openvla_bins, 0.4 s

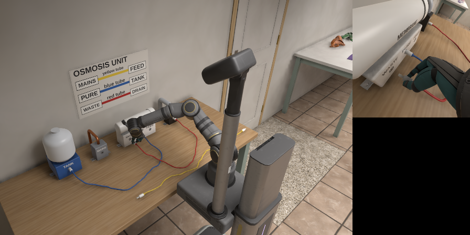R -242 145 1596, -47 67 57, 70 -11 71, 3, tips 13 28 104, 13 49 105, 6 38 53. Base. Camera 1074, 2 -83 -56

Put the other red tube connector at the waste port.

127 128 129 128 128 128 0 127 123 130 126 133 131 128 129 127 128 128 128
